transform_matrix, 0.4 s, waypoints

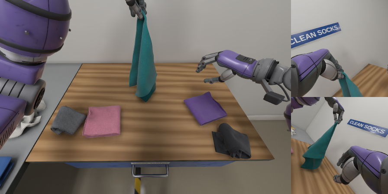R 509 -211 987, 41 36 -84, 63 55 55, 30, tips 15 24 124, 21 69 126, 4 70 125, -12 70 122. L 567 12 1161, 30 -38 -88, -86 30 -42, 0, tips 14 -39 125, 21 -53 126, 5 -50 125, -13 -47 121. Base. Head 0 50. Camera 179 0 1255, 64 0 -77, 0 -100 0
right matrix: -0.659 0.629 0.413 0.509 0.752 0.550 0.362 -0.211 0.000 0.550 -0.835 0.987; gripper: 0.030; thumb: 0.015 0.024 0.124; index: 0.021 0.069 0.126; middle: 0.004 0.070 0.125; ring: -0.012 0.070 0.122
left matrix: -0.420 -0.857 0.297 0.567 -0.876 0.298 -0.379 0.012 0.237 -0.419 -0.876 1.161; gripper: 0.000; thumb: 0.014 -0.039 0.125; index: 0.021 -0.053 0.126; middle: 0.005 -0.050 0.125; ring: -0.013 -0.047 0.121
base: 0.000 0.000 0.000
head: -0.001 0.871

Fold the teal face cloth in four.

right matrix: -0.660 0.629 0.411 0.509 0.751 0.552 0.362 -0.211 0.001 0.548 -0.837 0.987; gripper: 0.031; thumb: 0.015 0.024 0.125; index: 0.021 0.071 0.125
left matrix: -0.423 -0.855 0.300 0.568 -0.874 0.298 -0.385 0.011 0.240 -0.425 -0.873 1.161; thumb: 0.018 -0.070 0.112; index: 0.019 -0.032 0.117; middle: 0.005 -0.043 0.121; ring: -0.013 -0.048 0.121
base: -0.001 0.000 0.000
head: -0.002 0.868
